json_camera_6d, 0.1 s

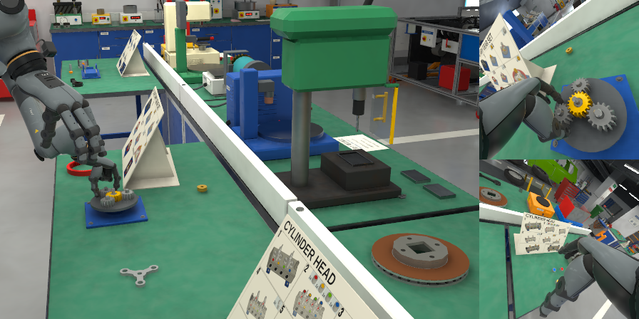R -294 -23 959, 1 94 34, 88 16 -45, 96, tips 17 -13 122, 29 106 123, 6 107 125, -18 107 121. L -419 95 1725, 0 94 33, -64 26 -73, 27, tips 16 -16 123, 26 -75 125, 6 -45 64, -14 -43 56. Base. Camera 1559, -1 -94 -34
{"right": {"position": [-0.294, -0.023, 0.959], "rotation": [0.480, -0.298, 0.825, 0.877, 0.156, -0.453], "gripper": 0.096, "thumb": [0.017, -0.013, 0.122], "index": [0.029, 0.106, 0.123], "middle": [0.006, 0.107, 0.125], "ring": [-0.018, 0.107, 0.121]}, "left": {"position": [-0.419, 0.095, 1.725], "rotation": [0.771, 0.209, -0.601, -0.637, 0.259, -0.726], "gripper": 0.027, "thumb": [0.016, -0.016, 0.123], "index": [0.026, -0.075, 0.125], "middle": [0.006, -0.045, 0.064], "ring": [-0.014, -0.043, 0.056]}, "base": [0.000, 0.000, 0.000]}

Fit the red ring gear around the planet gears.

{"right": {"position": [-0.294, -0.023, 0.959], "rotation": [0.481, -0.298, 0.824, 0.877, 0.156, -0.455], "gripper": 0.096, "thumb": [0.017, -0.013, 0.122], "index": [0.029, 0.106, 0.124], "middle": [0.006, 0.107, 0.125], "ring": [-0.018, 0.107, 0.121]}, "left": {"position": [-0.418, 0.095, 1.725], "rotation": [0.771, 0.209, -0.602, -0.637, 0.260, -0.726], "gripper": 0.032, "thumb": [0.017, -0.013, 0.123], "index": [0.027, -0.078, 0.125], "middle": [0.006, -0.045, 0.071], "ring": [-0.014, -0.042, 0.061]}, "base": [0.000, 0.000, 0.000]}
